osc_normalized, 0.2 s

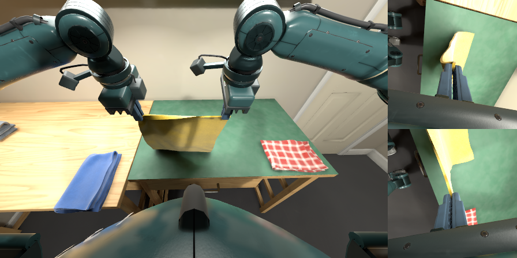R 401 -89 1084, 24 1 -97, 97 0 24, 2. L 402 158 1079, 23 0 -97, 97 0 23, 4. Base. Head 0 45. Camera 111 0 1316, 71 0 -71, 0 -100 0

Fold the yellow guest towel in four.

[-0.055, 0.021, -0.100, -0.013, 0.034, 0.001, 0.98, -0.063, 0.024, -0.092, 0.004, 0.036, 0.014, 0.88, 0.000, 0.000, 0.000, 0.000, 0.000]
